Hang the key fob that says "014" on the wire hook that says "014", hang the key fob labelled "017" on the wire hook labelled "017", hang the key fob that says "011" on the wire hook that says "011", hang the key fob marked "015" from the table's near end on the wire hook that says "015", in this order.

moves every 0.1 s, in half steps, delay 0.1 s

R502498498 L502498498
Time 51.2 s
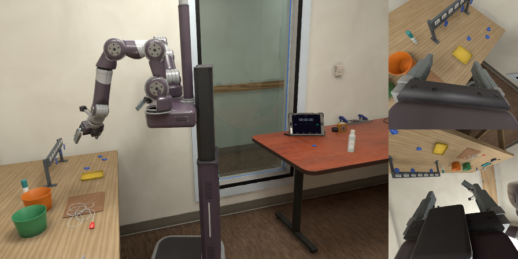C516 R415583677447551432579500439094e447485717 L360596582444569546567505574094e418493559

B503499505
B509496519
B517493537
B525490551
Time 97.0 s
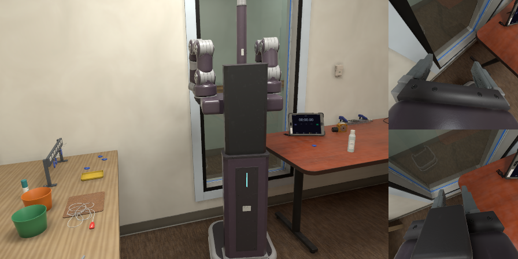C516 R611604759501564577600500499041e613498707 L526596759541570559579505438094e509493699

B498492468
B499494476
B499496483
B499498491
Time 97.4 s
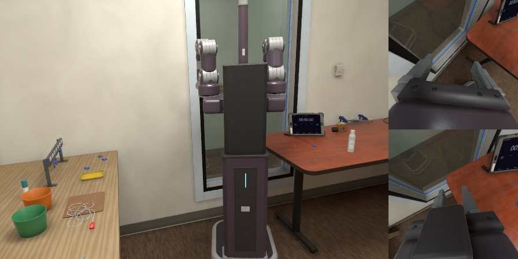C516 R624604753507564576600500490041e620498703 L539596761546569555573505432094e516493703

hold
hold
hold
hold
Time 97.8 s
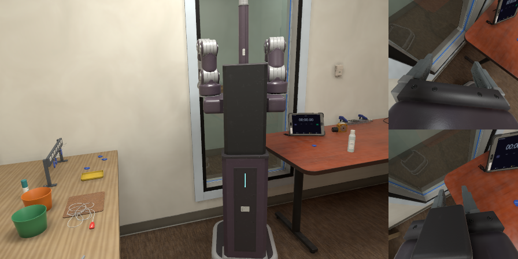C516 R625604752508564576599500489041e620498702 L540597761547569554572505431094e516493703

hold
hold
R504502501499504504500
R513510508497512510500
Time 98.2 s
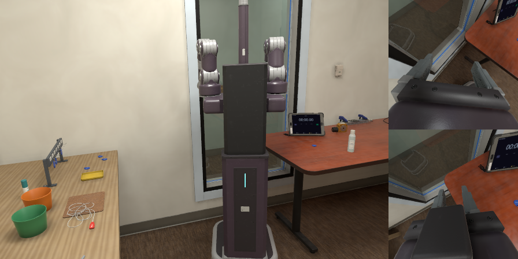C516 R625604752508564576599500489041e621498702 L540597761547569554572505431094e516493703

R529520516495524519500
R544530522492536527500
R559540528491548536500
R573550530488560542500
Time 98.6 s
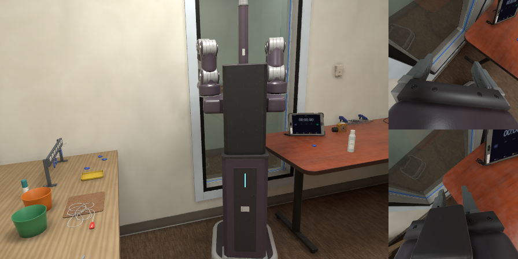C516 R633610757512570571593516468041e625502707 L540596761547569554572505431094e516493703

R589558528489572548500
R600564522489582552500e559544534
R613570514490594556500e570548534
R620574503490602554500
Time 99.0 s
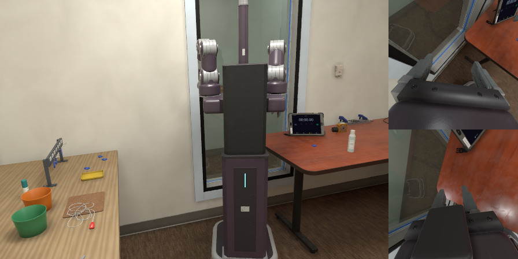C516 R653624764519582555551540423041e638512714 L540596761547569554572505431094e516493703

R622576488489608552500
R624576474491614550500
R621572458492616546500
R613568443492616542500
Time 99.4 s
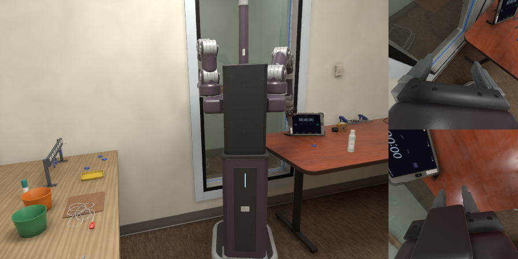C516 R679641762519593532464537414041e654528715 L540596761547569554572505431094e516493703

R603564431491614536500
R590558424490608530500
R572546425489598524500e542578458 Le501500504
R556538427489588520500
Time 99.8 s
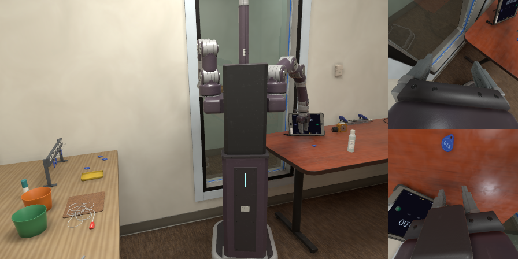C516 R701655748510599512405513470041e668544709 L541596761547569554572505431094e516493703

R541530435490574514500
R530524445491560509500
R520518457491546507500
R512510472495530505500
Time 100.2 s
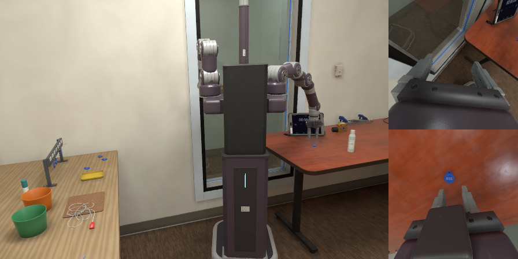C516 R709661735502600502402501521041e673554702 L541596761547569554572505431094e516493703

R504502485498514502500
R499498494
hold
hold
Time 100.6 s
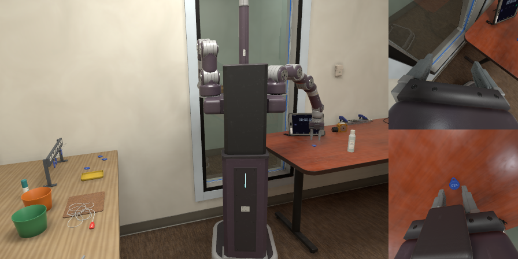C516 R711663733500600500405500530041e674555701 L541596761547569554572505431094e516493703

hold
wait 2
R496496499
hold
hold
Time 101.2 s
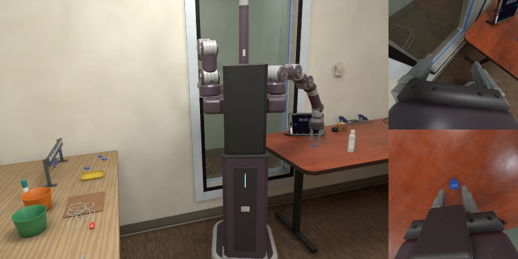C516 R710662733500600500405500530041e674555702 L541596761547569554572505431094e516493703

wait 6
R496506501
R496516501500502500504
R494530501500504498500
R494538503500506498500
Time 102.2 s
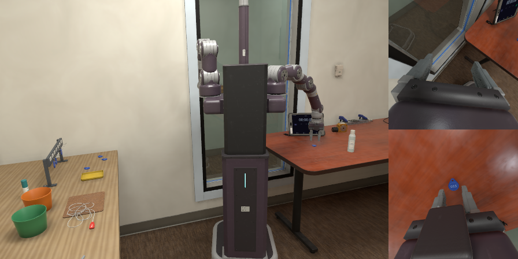C516 R710665733500600500405500531045e673559701 L541596761547569554572505431094e516493703

R494536501
R498526500
R500518498
R500514498
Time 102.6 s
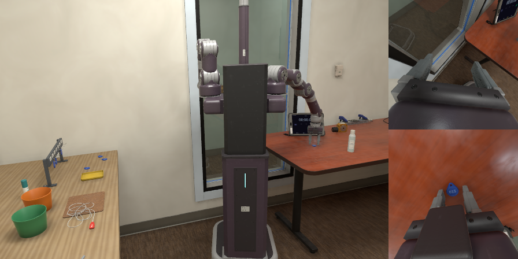C516 R709672734500600500406500533045e671569700 L541596761547569554572505431094e516493703

hold
hold
hold
R498498498500500500496
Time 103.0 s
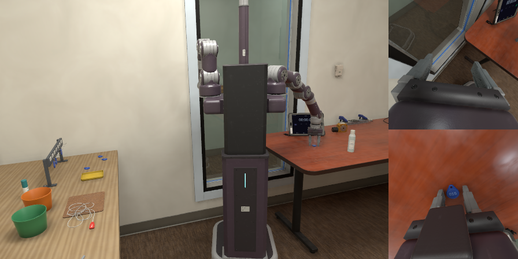C516 R709674733500600500406500533045e670570700 L541596761547569554572505431094e516493703

hold
R498498498500500500496
hold
R498498498500500500496
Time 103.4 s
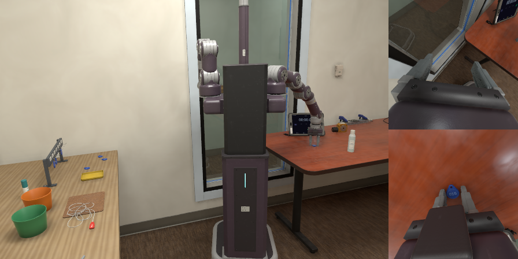C516 R709674733500600500406500533037e670570700 L541596761547569554572505431094e516493703

hold
R498498498500500500496
hold
R498498498500500500496
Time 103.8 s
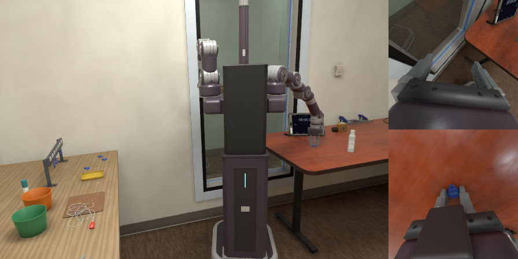C516 R709674733500600499406500533031e670570700 L541596761547569554572505431094e516493703

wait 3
R498490498
R498482500
R498464500
R498450498
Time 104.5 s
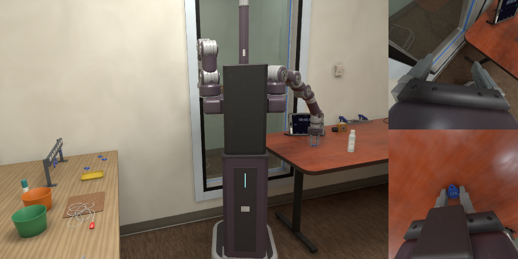C516 R709672734500600500406500533031e671565701 L541597761547569554572505431094e516493703

R497444496500500500500
R497448496
R498458498
R498474498
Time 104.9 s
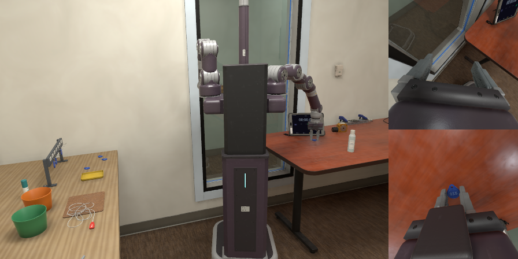C516 R709661734501600500406501533031e673552702 L541596761547569554572505431094e516493703

R498486498
hold
hold
hold
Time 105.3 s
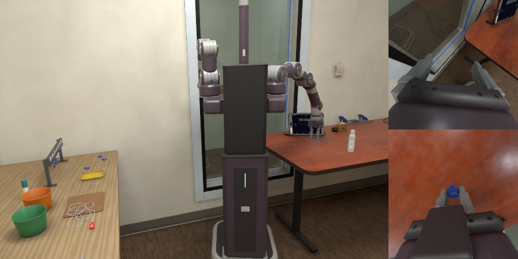C516 R709659733500600500406500533031e674551703 L541596761547569554572505431094e516493703

R490492497500492500500
R479484497500484500500
R467474495500474502500
R457466494500466502500
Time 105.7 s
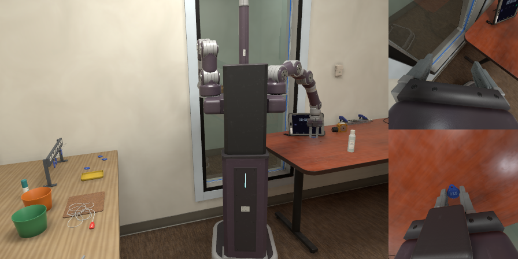C516 R706656733500600500403500522031e673545704 L541597761547569554572505431094e516493703

R453464495500462502500
R452464493499462504500
R454466492499462504500
R454466492499464504500
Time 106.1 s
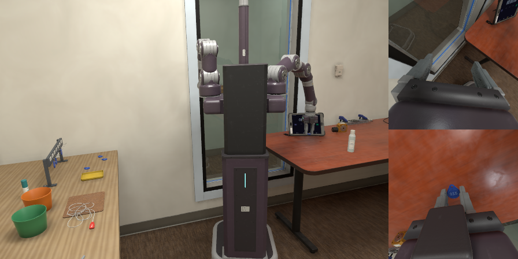C516 R696649732499600499400499494031e670533705 L541597761547569554572505431094e516493703

R452466493499464504500
R454464492500462502500
R452464493500462502500
R454466492499464504500
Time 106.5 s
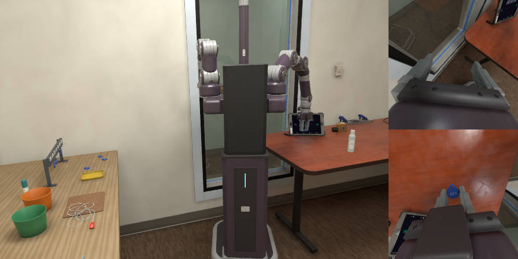C516 R686642730499600499406498466031e665523706 L541597761547569554572505431094e516493703

R454466492499462504500
R455466494499462504500
R454466492498464502500
R454466492500462502500
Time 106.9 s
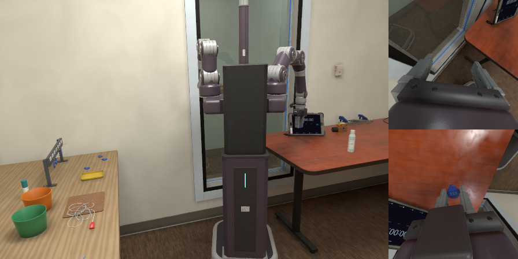C516 R677635729498600497419497442031e659515707 L541597761547569554572505431094e516493703

R454466492501462504500
R454466492499464504500
R465474495498472502500
R475482496498480502500
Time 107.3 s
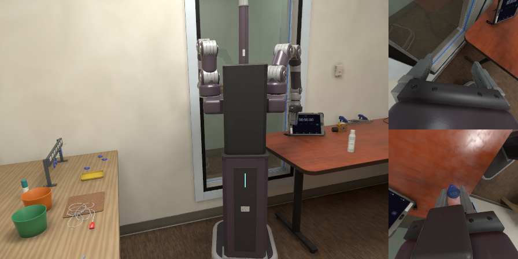C516 R668629728497600496437495423031e654507707 L540596761547569554572505431094e516493703

R486490498
R496496499
R500498498500500500500
hold
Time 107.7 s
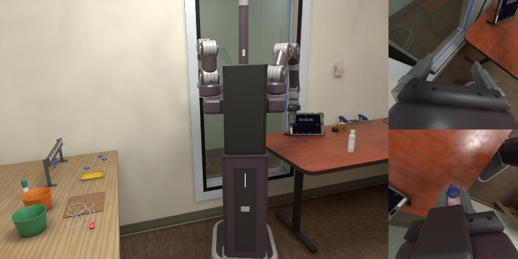C516 R666628727497600495440494420031e653506707 L541597761547569554572505431094e516493703

R498498498502498500500
R494494503502490500500
R491490505500480500500
R487488508500472502500
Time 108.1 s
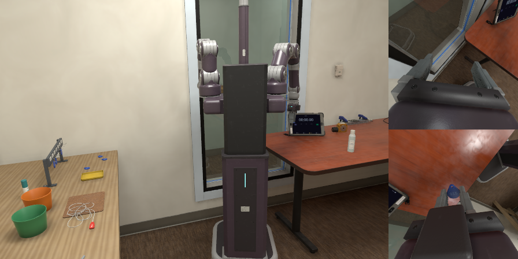C516 R665627728497600496447495416031e652506707 L541596761547569554572505431094e516493703

R483488509500466502500
R481486509500464502500
R481486509502464502500
R483486509502464502500
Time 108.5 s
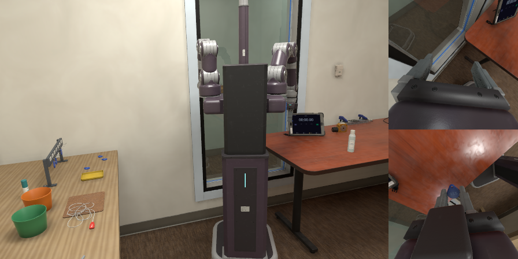C516 R661624730497600496471495404031e649503708 L541597761547569554572505431094e516493703

R483488509500464502500
R483488509500464502500
R483488509502464502500
R483488509500464502500
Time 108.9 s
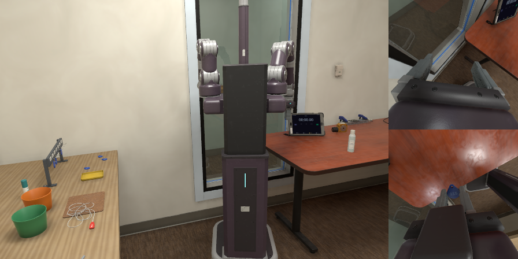C516 R658622733498600496499496400031e645501709 L541597761547569554572505431094e516493703

R483488510500466502500
R481486511501464504500
R481486509501464504500
R483488509502464502500
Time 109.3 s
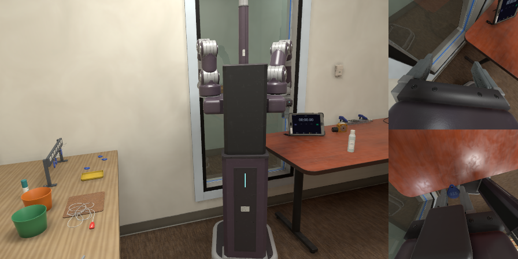C516 R653619735497600495529496404031e642500710 L540597761547569554572505431094e516493703

R483490510502464502500
R481488511500464502500
R483488510500464502500
R483490509500464502500
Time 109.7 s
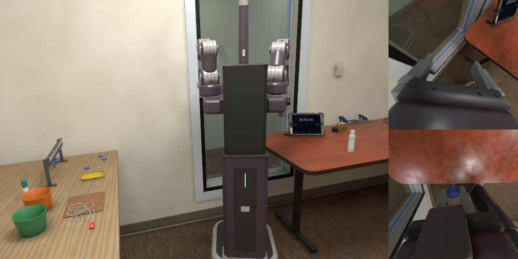C516 R650617738498600495551497414031e639498711 L540597761547569554572505431094e516493703

R483490509502464502500
R483488510502464502500
R483490510502464502500
R483490510508464499500
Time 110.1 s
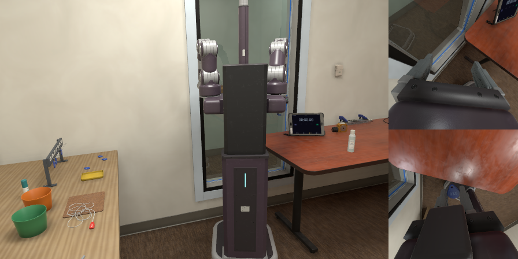C516 R646615740498600496573498431031e636497711 L540597761547569554572505431094e516493703

R483490510514466496500
R485490510515468494500
R488492512517470493500
R486492514519470493500
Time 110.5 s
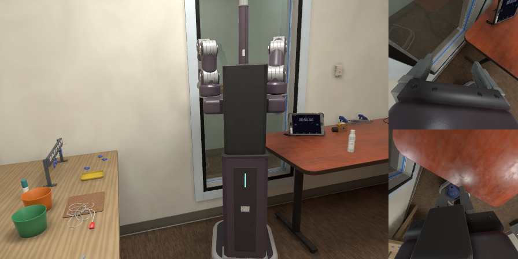C516 R643614743502600507587501451031e633494709 L540597761547569554572505431094e516493703

R486492514519470491500
R484490514521472491500
R482488515523476491500
R479488519527480490500
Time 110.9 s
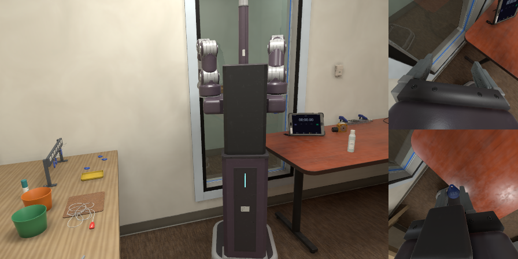C516 R640612747506597523596501471031e630492707 L540597761547569554572505431094e516493703

R475486524531484489500
R473486524533488491500
R473486524535490493500
R471486524536490495500
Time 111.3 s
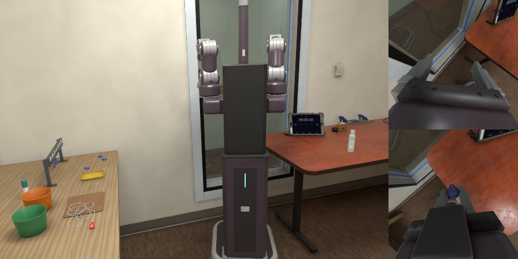C516 R635609752510588546598500480031e626492705 L540597761547569554572505431094e516493703

R471484524536492495500
R471484524538492495500
R473486522536492495500
R476488518532492495500
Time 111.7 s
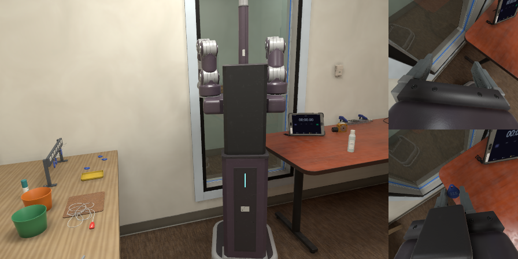C516 R628606758509571570599500487031e622496705 L540597761547569554572505431094e516493703

R482490513524494499500
R489494508514496500500
hold
R500498498
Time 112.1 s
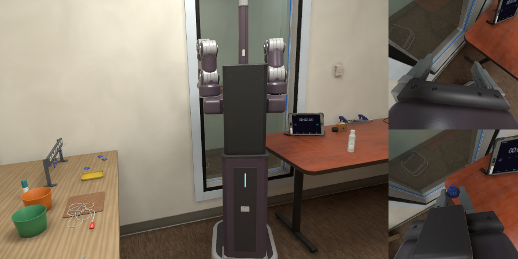C516 R626605760508564576599500490031e621500706 L540597761547569554572505431094e516493703

hold
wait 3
R502500498
hold
hold
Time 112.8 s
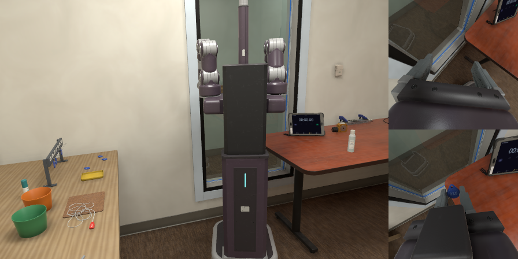C516 R626605759508564576599500490031e621500706 L540597761547569554572505431094e516493703

hold
B500501502
B500504507
B499507515
B498511523
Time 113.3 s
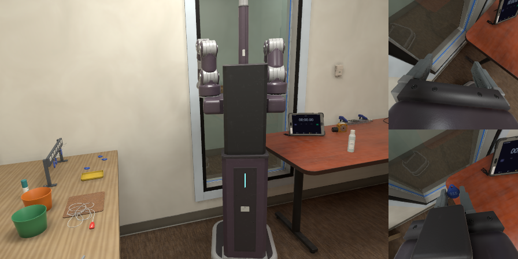C516 R623605761506564577600500492031e618500707 L537596760546570555574505433094e513493702

B498515532
R496496499 B497519539
B497523546
B496526554
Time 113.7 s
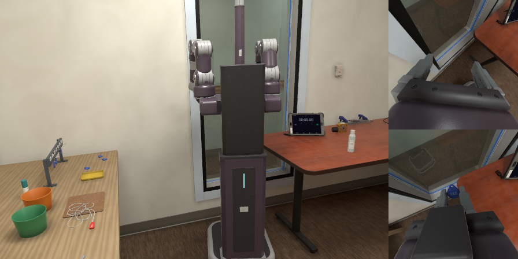C516 R601605766497564577600500503031e603500712 L516596755539570560581505441094e499493695

B495529560
B494531565
B494534571
B494536574
